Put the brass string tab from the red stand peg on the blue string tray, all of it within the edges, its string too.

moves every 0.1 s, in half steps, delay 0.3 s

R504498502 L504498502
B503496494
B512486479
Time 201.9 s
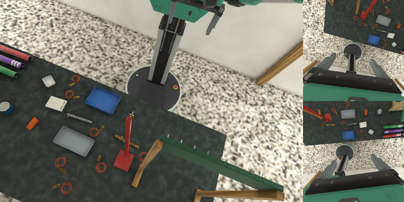C564 R444592399500600500404500528110e424553490 L542601361500600500404500527110e633562372

B521473462
B527465451
B527464449
B523470457
B514482474
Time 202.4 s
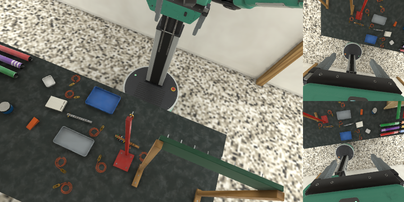C564 R427592406500600501407499537110e413553498 L520600359499600501407499536110e609562361

hold
hold
hold
hold
hold
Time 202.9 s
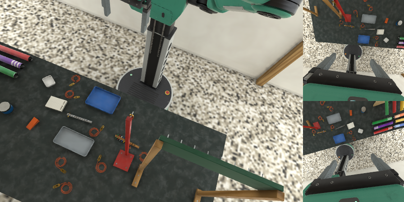C564 R409592415501600500411500545110e406552508 L498600360500600500410500544110e592562354

hold
hold
hold
hold
hold
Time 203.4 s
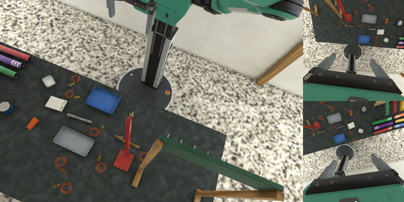C564 R407593414501600501411501545110e405553507 L495601359501600501410500544110e589562354

R502500500 L504506494498500502460 B500500500
L496514486494500502460
L497524476488500504460
L507532468482498508460
L519544456476498513467
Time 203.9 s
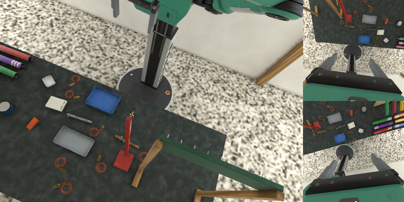C564 R409592414500600500411500545110e405553507 L498602358499600498410500544081e591563353

L525552443472498515500
L523556435470498515500e542522491
L519558436468498515500
L513556442466498517500
L511552446466498517500
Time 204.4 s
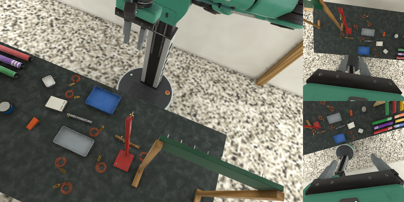C564 R409592415500600500411500545110e405553507 L501614345489596476409500542034e600567351

L513546452466498515500
L515540458466498515500
L513538460466496515500
L511538462466496515500
L509538462466498515500e510524490
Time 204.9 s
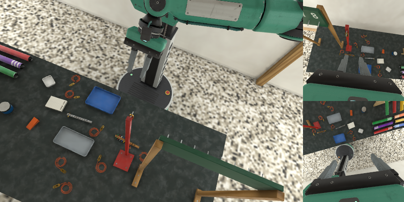C564 R408593414501600500411500545110e405553507 L504628330477582448409500540034e609574349

L509536462466498515500
L509536462468498515500
L511532466468496513500
L509528472472498511500
L508522478478498508500
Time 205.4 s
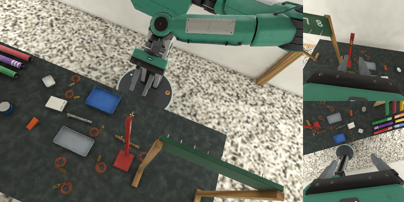C564 R408593414501600500411500545110e405553507 L506639318469559425407500538034e612582346

L506514486486498506500
L504506494492500504500
L504502498496500502500
hold
hold
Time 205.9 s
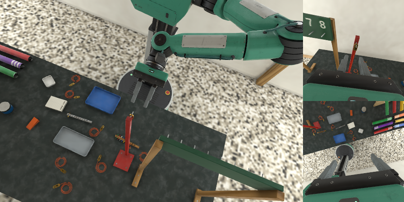C564 R409593414501600500411500545110e405553507 L507645313467543416407500536034e612589343

hold
hold
hold
L502496504
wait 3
L502498498
L498498492
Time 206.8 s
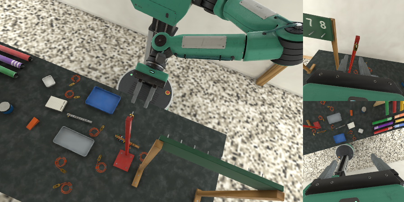C564 R409593414501600500411500545110e405553507 L508645313467542415407500536034e612589343

L494500482
L489500476
L487498470
L487498468e484494498
L487498470e484494498
L489498474e486502496
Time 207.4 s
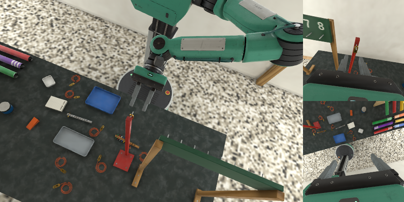C564 R409593414501600500411500545110e405553507 L505645308467542416407500536034e610590342

L494498482e490506496
L498498490e494506496
hold
hold
L502498502
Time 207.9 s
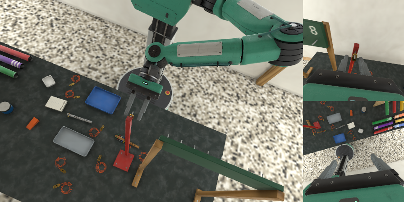C564 R408593414501600500411500545110e405553507 L502645301467542415407500536034e608589342

hold
L502498502498500500466
hold
hold
hold
hold
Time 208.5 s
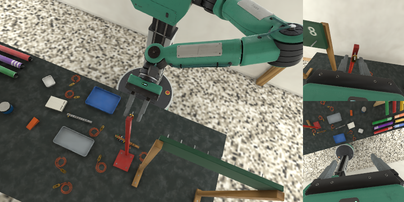C564 R409593414501600500411500545110e405553507 L502645300467541415407500536014e608590341

L506498508
L506498514500500498500
L508496518
L508496520
L505498524
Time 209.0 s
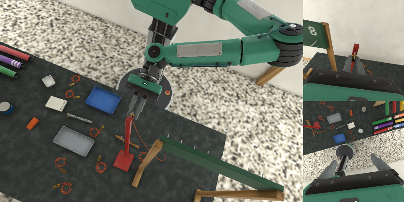C564 R408593414501600500411500545110e405553507 L502645301467541415407500536013e608590341

L501498528
L495500534
R502498502 L489500540
L483500546
L479502552502500500500
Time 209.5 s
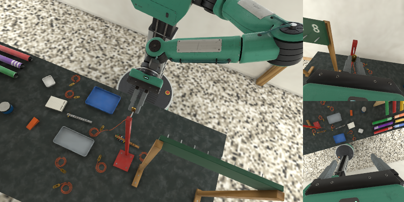C564 R409593414501600500411500545110e405553507 L502645308467542415407501536013e607589342

L473504559
L469506567e436490497
L462506569
L454506571
L448510575502500500500
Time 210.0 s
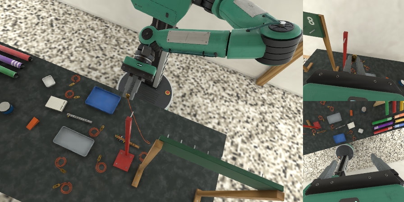C564 R409593414500600500411500545110e405553507 L496646323468543416407500536013e595587340

L444512577504500498500
L442514581504500498500
L442512585504500498500
L446512585506500498500
L450510581506500498500
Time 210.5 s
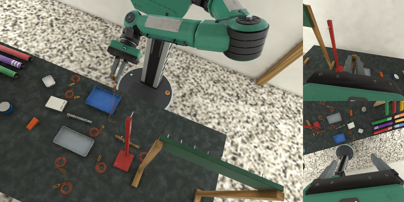C564 R408593414501600500411500545110e405553507 L481649343468545416407501536013e569587342

L454510575506502500500
L460510569506502498500
L465508561506500498500e437500531
L469508555506500498500e443478539
L475506547506502498500e455480535
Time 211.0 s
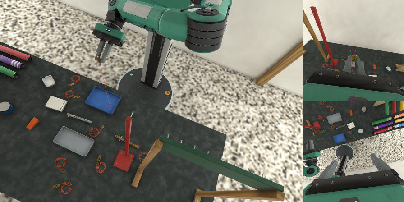C564 R408593415501600500411500545110e405553507 L466653364469550419407501536013e546590349

L479504540506502498500
L485502532506500500500
L491502524504500500500
L494502516502500500500
L496500510502500500500
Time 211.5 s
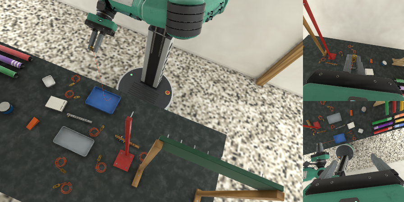C564 R408593415501600500411500545110e405553507 L459655376470555422407501537013e534588356

hold
hold
L504500502
hold
hold
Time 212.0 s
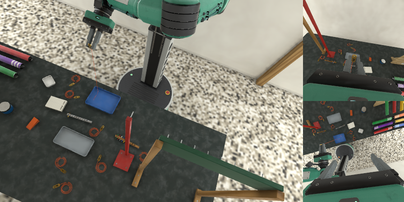C564 R408593414501600500411500545110e405553507 L457655379470556423407500537013e532588357

hold
hold
L506496502
hold
L504498500
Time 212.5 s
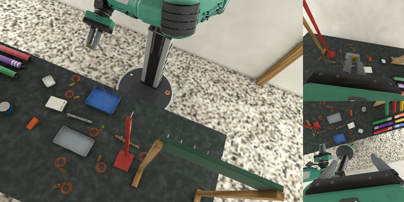C564 R408593414501600500411500545110e405553507 L457655379470556423407500537013e532589357

hold
hold
hold
L504498502
hold
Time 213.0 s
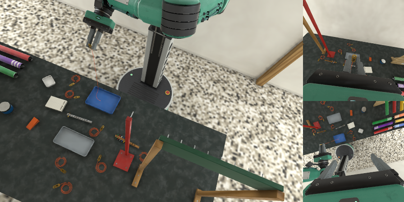C564 R408593414501600500411500545110e405553507 L458655378470556423407500537013e532589357

hold
hold
hold
hold
hold
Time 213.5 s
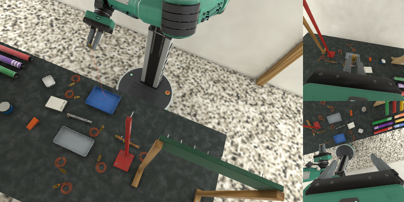C564 R408593414501600500411500545110e405553507 L458655379470556423407500537013e532589357

hold
hold
hold
hold
hold
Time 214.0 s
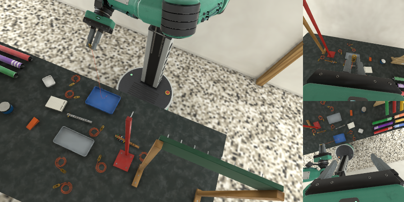C564 R408593414501600500411500545110e405553507 L458655379470556423407500537013e532589357

hold
hold
hold
hold
hold
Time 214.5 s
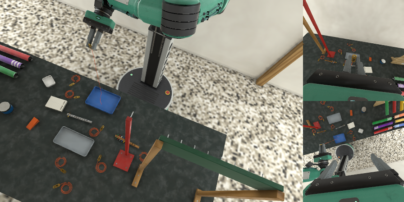C564 R408593414501600500411500545110e405553507 L458655379470556423407500537013e532589357

hold
hold
L506504506502500500500
L508510510504498498500
L506526508508498496500
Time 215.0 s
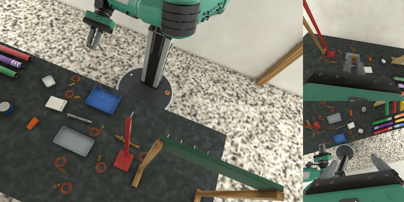C564 R408593414501600500411500545110e405553507 L458655379470556423407500537013e532589357

L504540504512496496500
L504556500516496496500
L504566500518494494500
L504570500518494494500
L504572500520494494500
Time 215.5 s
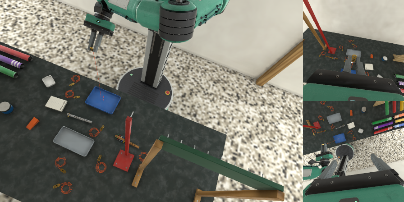C564 R408593415501600500411500545110e405553507 L458662380473562426406500534013e531592356

L504574500520494496500
L504580502518494496500
L504586502518492496500
L502592502518492496500
L504598500516492496500
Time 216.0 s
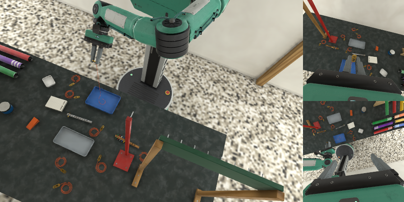C564 R408593414501600500411500545110e405553507 L458685379482577438404500528013e531609353

L504602500516492498500
L504602502516492498500
L506602502518492498500e506580502
L506602502518492498500
L506604500516492498500
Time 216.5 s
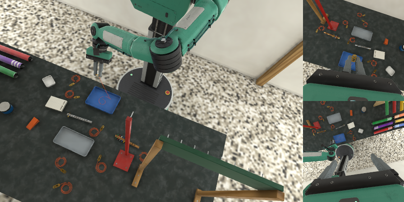C564 R408593414501600500411500545110e405553507 L458712379490586450402500520013e530627352

L502602500516492498500
L502602502516492498500
L504602502516490500500
L504602502516490500500
L504602500516492500500
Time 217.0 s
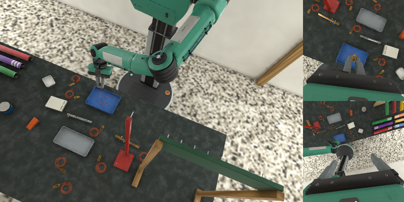C564 R408593414501600500411500545110e405553507 L458741379496593463401501512013e531647355

L504598500516492500500
L504586500514492502500
L502570502512494502500
L502548502508496502500
L502528502504498500500
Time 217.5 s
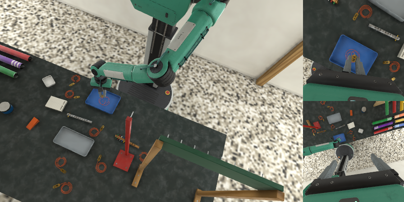C564 R408593414501600500411500545110e405553507 L459768379500597477400501504013e533665362

L504510502502500500500
L502500500
hold
hold
hold
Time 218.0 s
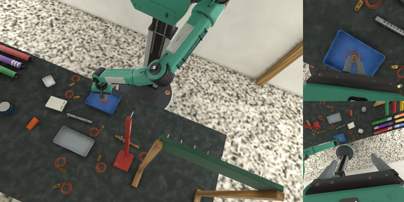C564 R408593415501600500411500545110e405553507 L459775379500598482400500502013e533670365

hold
L510502500504500500500
L520510500510500502500
L534520497520500502500
L544526495526498499500
L540528493524498499500
L528526495518500500500
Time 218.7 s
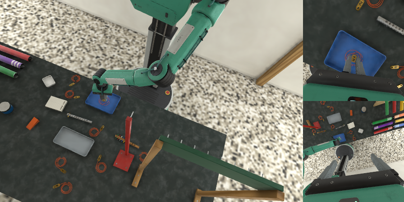C564 R408593415501600500411500545110e405553507 L461777379499599487400500502013e538671363

L516518500
L506508502
L502502502500500500500
hold
L504498500
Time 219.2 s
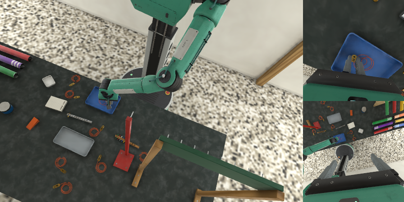C564 R408593414501600500411500545110e405553507 L468784377500600503400500502013e544676362

L504498500
hold
L502498502500500500515
hold
hold
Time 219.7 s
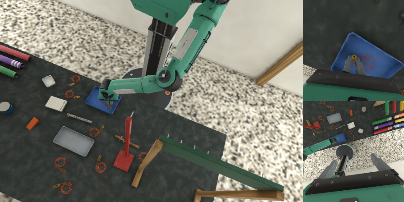C564 R409593414501600500411500545110e405553507 L468784377500600503400500502013e544676362

hold
L502496500
L502482500
L504464500
L504436498
L504412498
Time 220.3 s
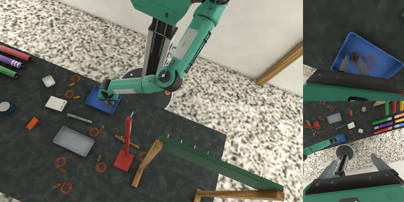C564 R408593414501600500411500545110e405553507 L468784377500600503400500502028e544675361

L502398498
L502402498
L502426498
L504452500
L504476502
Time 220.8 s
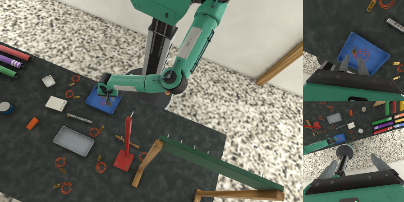C564 R408593414501600500411500545110e405553507 L468763377500600503400500502028e548662351

L502492500
hold
hold
hold
hold
